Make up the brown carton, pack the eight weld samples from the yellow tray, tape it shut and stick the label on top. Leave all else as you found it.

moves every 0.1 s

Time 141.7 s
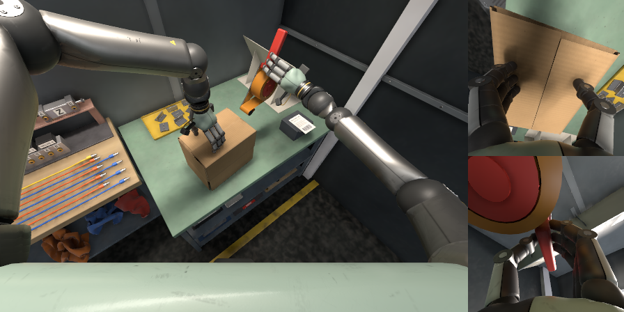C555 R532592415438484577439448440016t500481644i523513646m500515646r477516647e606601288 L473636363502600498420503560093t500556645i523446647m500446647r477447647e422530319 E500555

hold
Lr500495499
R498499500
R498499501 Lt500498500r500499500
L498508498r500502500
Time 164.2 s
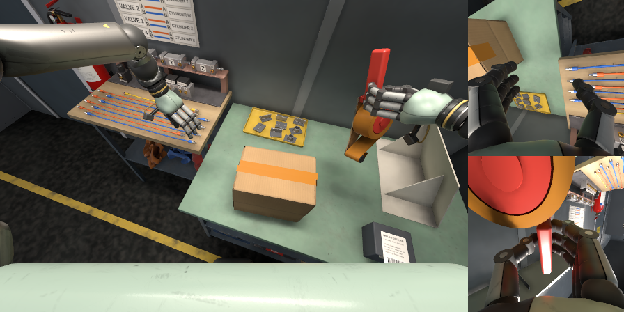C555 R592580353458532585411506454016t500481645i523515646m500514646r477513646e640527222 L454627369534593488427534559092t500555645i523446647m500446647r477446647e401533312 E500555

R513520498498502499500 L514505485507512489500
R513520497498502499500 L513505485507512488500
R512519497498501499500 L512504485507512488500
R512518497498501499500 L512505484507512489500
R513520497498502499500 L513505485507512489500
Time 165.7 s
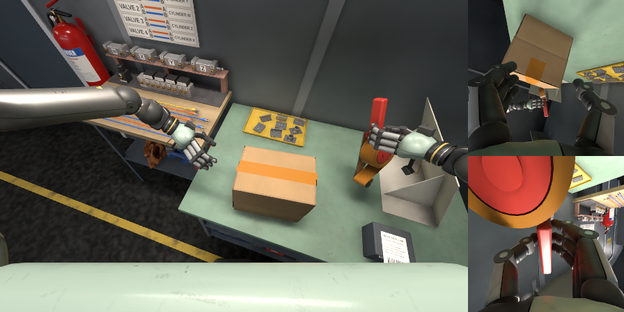C555 R615615351465541585408503461016t500481645i523515647m500514646r477514646e642537230 L479636347575563480506523597092t500555645i523446647m500446647r477446647e383552303 E500555

R513519497498501499500 L513505486506512489500e507509506
R513519497498501499500 L514505486506512489500e508511506
R513519497498502499500t500533481i500479490m500483493 L514506486507512489500e509511506
R513518498 L513505486507511489500
R512521499498501499500 L512505486506511489500
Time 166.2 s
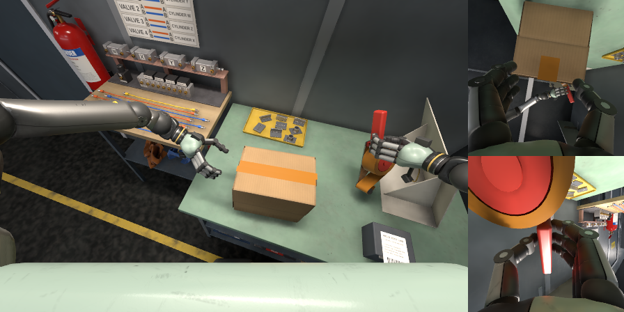C555 R623627351467543584407502463016t500481645i523515646m500515646r477514646e643542233 L487639340581550469531508595092t500555645i523446647m500446647r477446647e387557306 E500555

R505531503495501498500 L507503491504507493500
R498539508492501496500
R494538512489500495500
R493531515487500494500
R492523517485501494500
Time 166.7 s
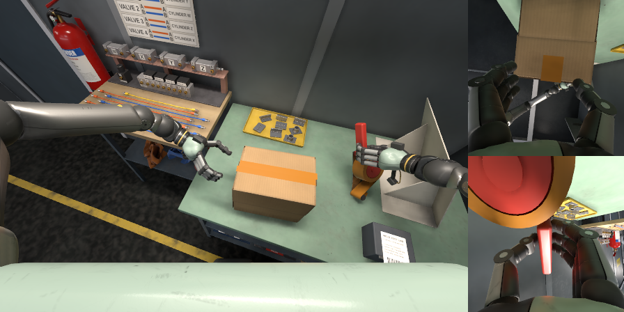C555 R622647357471560575407502463016t500481645i523515646m500515646r477514646e644555240 L488640338582548467535504593092t500555645i523446647m500446647r477446647e388559307 E500555

R491520517483501493500
R492520516482500492500
R493521515482500493500
R493524514483501493500
R494526512483500492500
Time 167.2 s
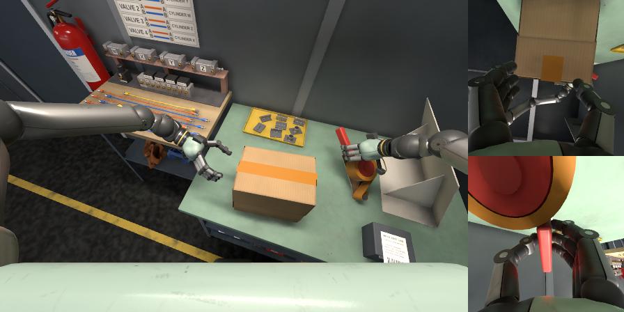C555 R618661366480583552407502462016t500481645i523515646m500515646r477514646e639570256 L488640338582548467535504593092t500555645i523446647m500446647r477446647e388559307 E500555

R494527509483500493500
R494527508483500493500
R495528506483500493500
R496526504485500493500
R497523501487500494500
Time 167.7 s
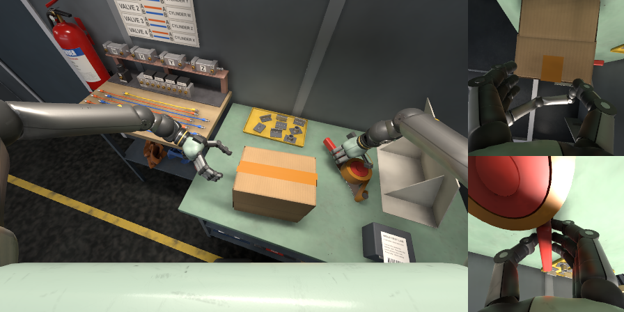C556 R617676369491597523408500461016t500481645i523515646m500515646r477514646e626580280 L488640338582548467535504593092t500555645i523446647m500446647r477446647e389558306 E500555

R498518500490501495500
R499509499494501496500
hold
R500501498
hold
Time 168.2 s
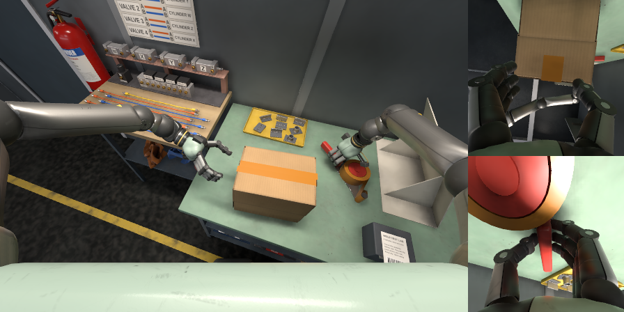C555 R617680370495599516407501462016t500481645i523515646m500515646r477514646e619582289 L488640338582548467535504593092t500555645i523446647m500446647r477446647e389559306 E500555

hold
hold
Ri500481492 L499500500
L499500501
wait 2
R500501498501500500500t500529485i500483493m500485494r500487495
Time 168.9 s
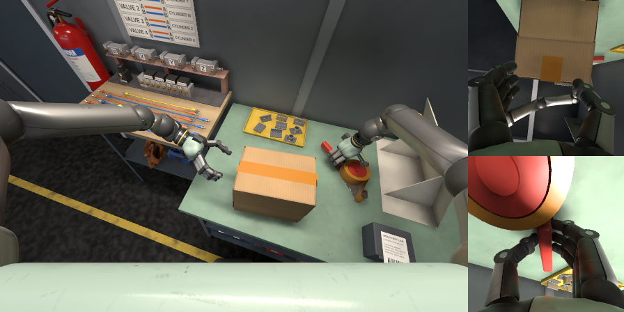C555 R617680370495599516407501462016t500481645i523515646m500515646r477514646e619582289 L488640339582547467535504593092t500555645i523446647m500446647r477446647e389559307 E500555

Rt500513495i500493498m500494498r500494498
Rt500499500i500500501m500500501r500500501
R500501498500500500500i500501500m500501500r500501500
hold
R500501499t500500499i500501499m500501499r500501499
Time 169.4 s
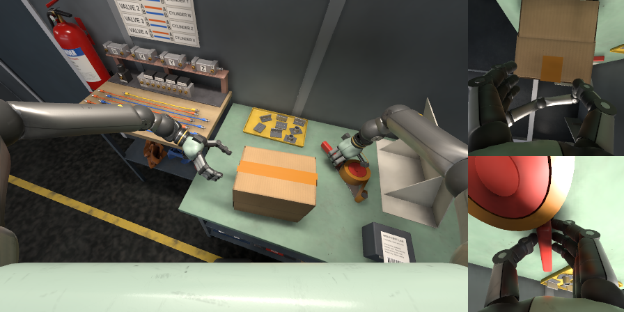C555 R617680370494599516408501462020t500479645i523517646m500516646r477516647e619582289 L488640339582548467535504593092t500555645i523446647m500446647r477446647e389559307 E500555

Rt500498500i500502500m500502500r500502500
Rt500494500i500506500m500507500r500508500
Rt500489500i500511500m500511500r500512500
Rt500488500i500512500m500512500r500513500
Rt500488500i500512500m500512500r500512500
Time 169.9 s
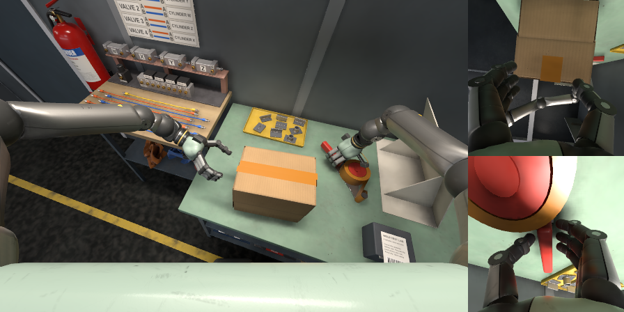C556 R617680370494599516408501462038t500471645i523526646m500526646r477527647e619582289 L488640339582548467535504593092t500555645i523446647m500446647r477446647e389559307 E500555

Rt500489500i500511500m500511500r500511500
Rt500493500
hold
hold
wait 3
R499498498
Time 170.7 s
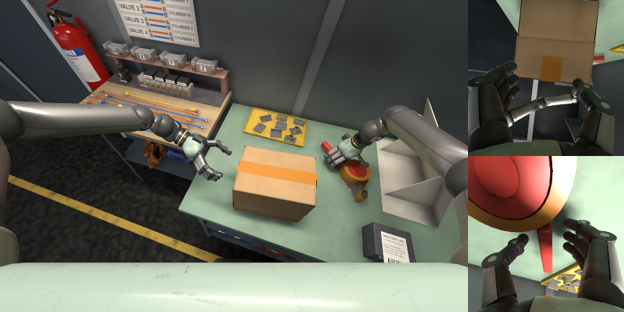C556 R617680370494599516408501462058t500461645i523537646m500537646r477537647e619582289 L488640339582548467535504593092t500555645i523446647m500446647r477446647e389559307 E500555

R499487498
R499473499
R499461499e509482499
R499456499
R499468499
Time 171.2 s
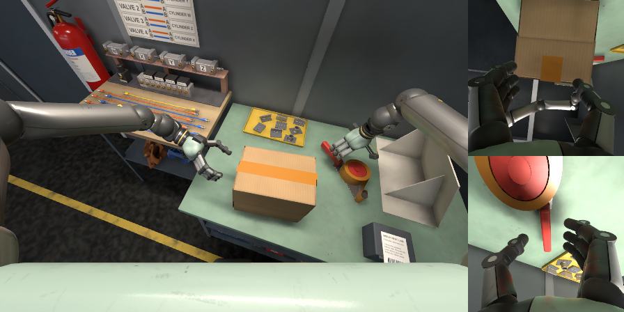C555 R617664370494598517407501462058t500461645i523537646m500537646r477537647e623575286 L488640339582548467535504593092t500555645i523446647m500446647r477446647e389559307 E500555

hold
R499498499
hold
hold
hold
hold
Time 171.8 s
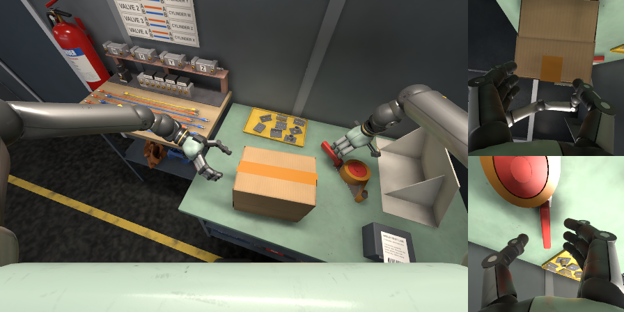C556 R617663370494599516408501462058t500461645i523537646m500537646r477537647e624574286 L488640339582548467535504593092t500555645i523446647m500446647r477446647e389559307 E500555

R497498499
hold
hold
R498499497501499501500 Lt500498500
R493498489503494504500 L499500498t500494500i500504500m500504500r500504500
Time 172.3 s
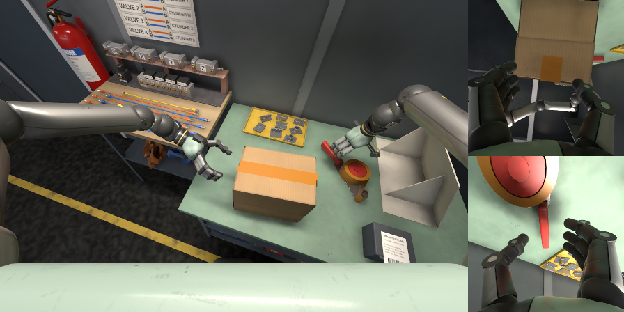C556 R616663369493598517408500460058t500461645i523537646m500537646r477537647e624574286 L488640338582547467535504593091t500555645i523446647m500446647r477446647e389559306 E500555

R488496480505489508500 L499501498t500491500i500507500m500507500r500507500
R484494475507487510500 L500501498t500489500i500510500m500510500r500510500
R484495474507486511500 L500501498i500511500m500511500r500511500
R484496475507486511500 L500502499t500494500i500510500m500505500r500510500
R483496476507486511500 L499503500t500496500i500505500m500505500r500505500
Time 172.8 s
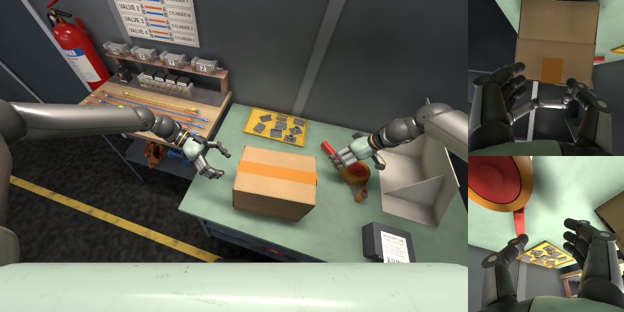C555 R607661357470592524422490439059t500461645i523537646m500537646r477537647e634573270 L488641339582548467535504593068t500544645i523459647m500458647r477460647e389559307 E500555

R483496476507486511500 L499502500t500500501i500501500m500501500r500501500
R484496477507486511500 L499501499t500494500i500507500m500509500r500507500
R484496476507486511500 L500501498t500499500i500501500m500501500r500501500
R484496476506486511500 L500502498t500497500i500501500m500501500r500501500
R484496476506486511500 L499502499i500499500m500499500
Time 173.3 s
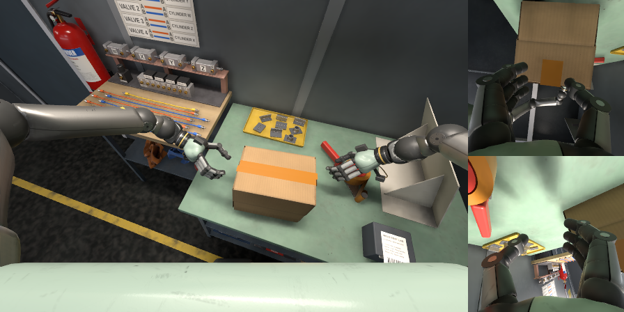C555 R598659344446581524443485419059t500461645i523537646m500537646r477537647e639569258 L488642339582548467535504593061t500541645i523462647m500462647r477463647e390560307 E500555

R483496476507486511500 L499502500
R483497476507486511500 L499502499
R484497477506486511500 L499502499
R483496477506486511500 L500505499
R483497476507486511500 L501510498
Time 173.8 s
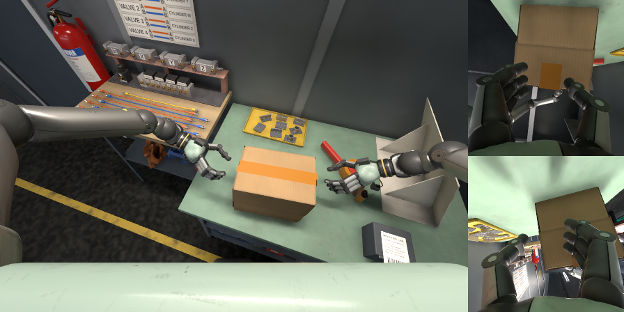C555 R589657332426565516469488406059t500461645i523537646m500537646r477537647e641568253 L489645339582547467535504593061t500540645i523462647m500462647r477463647e390561308 E500555

R483497477507487511500 L502515498
R483497477506487510500 L502518498
R483496477506486510500 L502518498
R484497478506487510500 L502518499
R490498487504492507500 L501511499
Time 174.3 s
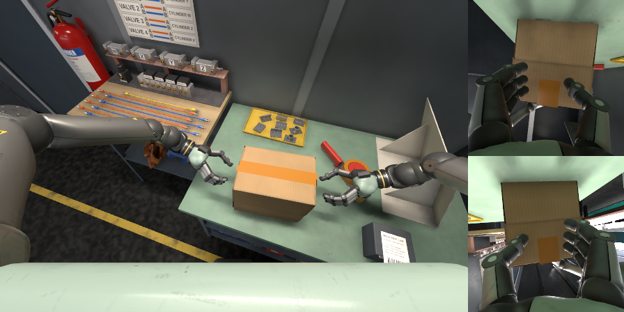C555 R580655320413549503494496400059t500461645i523537646m500537646r477537647e640570253 L490654338582547467536504593061t500540645i523462647m500462647r477463647e394567309 E500555

R496499494
hold
hold
hold
hold
R499499500
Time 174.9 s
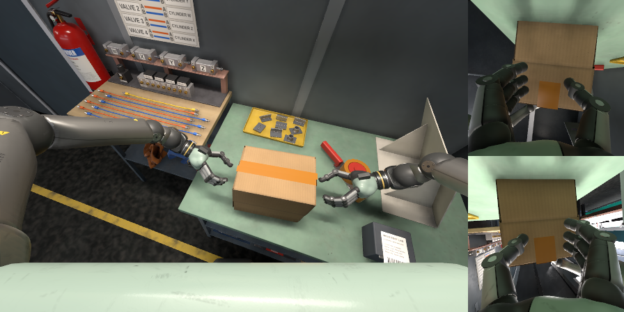C555 R580655319412547502495496400059t500461645i523537646m500537646r477537647e640571254 L490655338582548467535504593061t500540645i523462647m500462647r477463647e394568309 E500555

R499500500
hold
hold
hold
R491498502500500499500 L508497499
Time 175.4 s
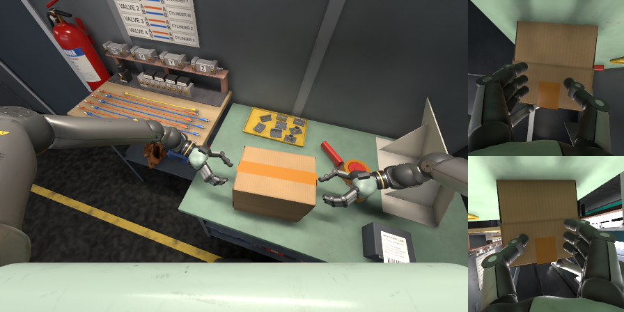C555 R580655320412548502495496400059t500461645i523537646m500537646r477537647e640571254 L491655338582548467535504593061t500540645i523462647m500462647r477463647e394568309 E500555

R483497505 L518497499
R483497504 L518498498500500501500
R487499502 L512499497
R489499501 L508499497
R490498500 L507499497
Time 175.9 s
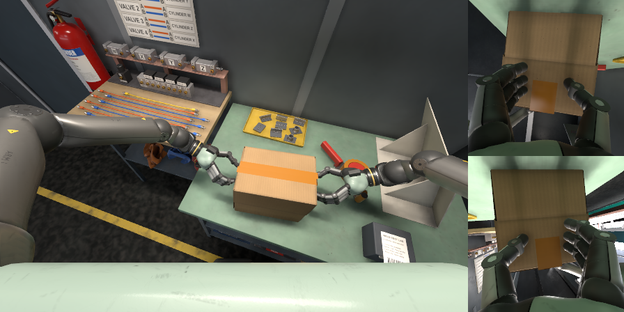C555 R574655322413549503494496400059t500461645i523537646m500537646r477537647e639572255 L497654338581548467535505593060t500539645i523462647m500462647r477460647e398569311 E500555

R491496499 L507496497
R491492499498498501500 L507492497498500499500r500504500
R491484499489498504500 L506483499489500501500r500505500
R491477500479499507500 L506477499479500503500r500506500
R491477501475500509500t500500501 L507477500473499502500t500503501r500507500
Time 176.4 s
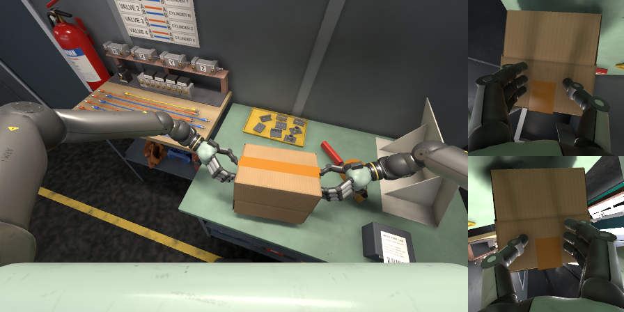C555 R574648323410544495493475404059t500461644i523537646m500537646r477538646e638573258 L498647338580543458534525591058t500538645i523462647m500462647r477458646e399568312 E500555

R491481502474500511500 L507482500472498501500r500508500
R491488501474502512500e485511535 L506489499472497501500t500504500r500508500
R490492500474503512500e484507532 L506494498471496501500r500509500
R490495499474505512500e487507527 L507497497471494500500r500509500
R490497499474506513500e488507518 L507498498472492501500t500503501r500509501
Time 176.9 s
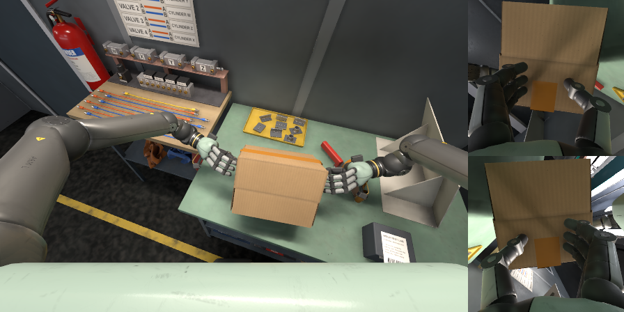C556 R574644323403520489494431428060t500459645i523537646m500537646r477536646e633576270 L498642339584518449526569567060t500540644i523462647m500462647r477460646e406577312 E500555

R490499498475508512500t500502501r500502501e491515508 L507500497472491501500r500509501
R490498499475509511500e492522496 L507501496473490502500r500509501
R489499498475510511500r500503501e495525484 L507502495474489503500
R488498498477511510500t500504500e500527473 L507501496475489504500r500508501
R489497498479511508500e500525466 L508500495477490505500t500501500r500507501
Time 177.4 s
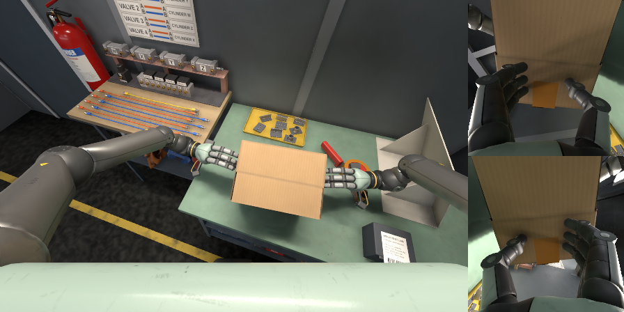C556 R573644323400502505496405468061t500458645i523537646m500537646r477536646e632586262 L499642340593499463513594530062t500541645i523462647m500462647r477462646e403592304 E500555

R490497498480510506500t500505500r500504501e500522465 L508500495479490506500t500496500i500502500m500502500r500504501
R490497499480510506500t500505500e498521463 L508501495479490506500t500490499i500505500m500505500r500505500
R490497500479511507500t500506500e494523462 L507501495478490506500t500486498i500507499m500507499r500507500
R491496500477512507500r500504501e489527460 L507499496476490506500t500490499i500504500m500504500r500506500
R492497499476513508500r500504501 L507498496474489506500t500496500i500500499m500501500r500505500
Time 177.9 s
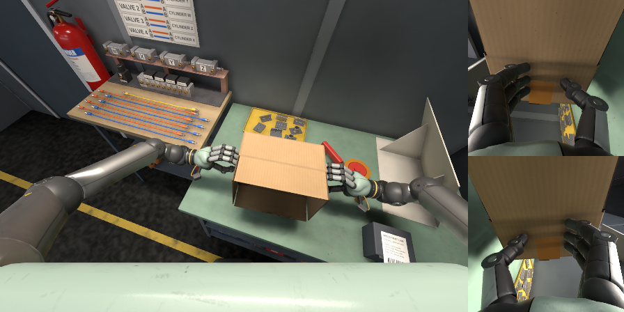C555 R572643324403500526503400509059t500460645i523538645m500537646r477539647e631596241 L499643341599498483501600490048t500533644i523466646m500467646r477466646e395603291 E500555

R493498498474515508500i500500501r500501501 L507498496473487505500t500501500i500498500m500498500r500499500
R493498498473515507500r500498500 L507498496473486506500t500503501i500498501e490518468
R493498498473515507500t500504500i500500502r500497499 L507498496473486507500t500504501m500497500
R493497499473515505500 L507498497473487508500r500498500
R493497500473514504500 L508498497473488509500t500505501i500498502
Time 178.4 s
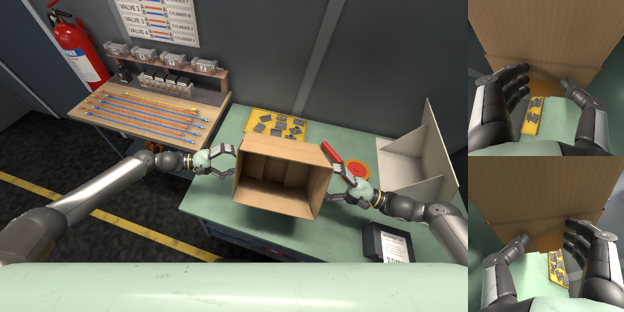C555 R573643324413510549520418553057t500462645i523539646m500537646r477538647e622608220 L499643342599509507496582443051t500533644i523466645m500464646r477464646e388611275 E500555

R493497501473512503500t500503501 L508497497474490510500i500497502
R492497501472510502500i500498501 L508497496474491511500m500499500
R492500501472509502500 L508501497474493512500
R492504501472507503500t500501501i500497501 L509506497474495512500t500506501
R493507502472506503500 L509508497474496511500r500499500
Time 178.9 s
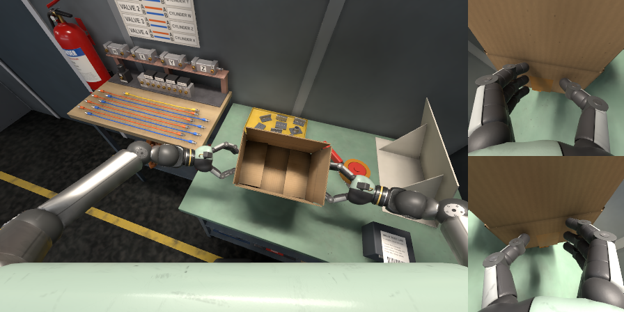C555 R574645325421535550533456583057t500463645i523539647m500537646r477538646e619609215 L499644344594534511494544411051t500532643i523465645m500463646r477464646e387610274 E500555

R493508503473504503500t500500501i500496500 L509510496474498510500
R493508503473503504500t500499500 L509510497474499510500
R493509503473502505500e513492530 L509511497474500509500
R493519502482502504500t500499500e511491523 L508520496482501506500
R493530501493501502500i500496499e502499512 L508530495492501502500
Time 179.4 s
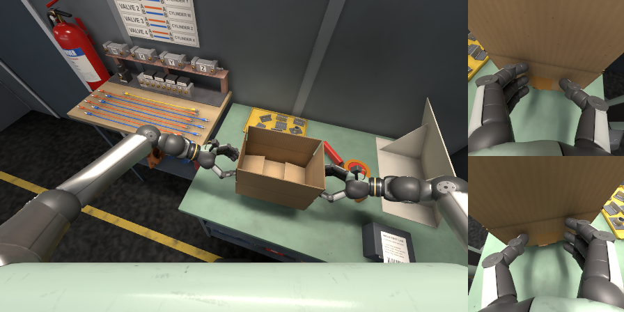C556 R574654325420549534537495593058t500461645i523538647m500537646r477538646e626604226 L498653344588548496493505400050t500531643i523464645m500463646r477463646e394608284 E500555

R493534499 L508534493
R492531499t500499501 L507532493
R492525500i500497500 L507526494
R493520501 L507521495500501500500
R493516501 L508516495
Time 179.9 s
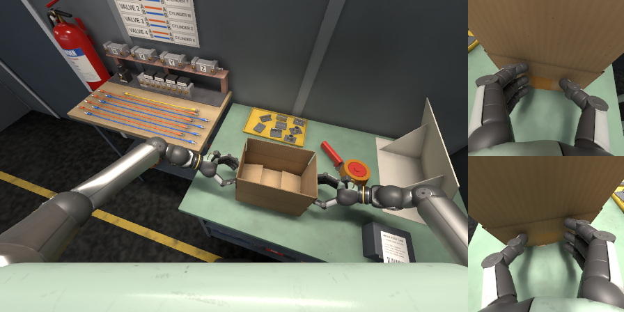C555 R574668325419549534536496593059t500460645i523536646m500537646r477538646e624607230 L499668344588548496493504400050t500531643i523464646m500463646r477463646e398611285 E500555

R494511501 L507511495
R501507499 L500506496
R510504496500502500500i500499500 L491504498
R511501496i500501500 L488502502
R506499497i500502500 Lt500503500m500499500
